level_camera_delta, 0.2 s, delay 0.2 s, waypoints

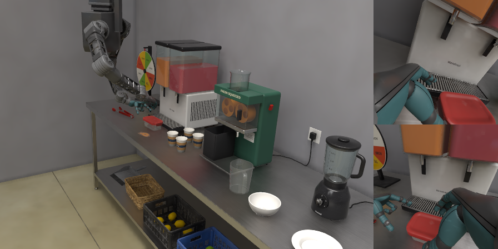R -252 759 2443, -25 86 45, 80 -8 60, 70, tips 15 4 124, 21 89 125, 4 90 125, -12 90 121. L -291 843 2597, 57 56 -60, -73 0 -68, 96, tips 15 13 123, 24 -104 125, 6 -106 125, -10 -41 66. Base. Camera 941, 2 34 94, 100 -5 0

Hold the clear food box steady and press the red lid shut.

done
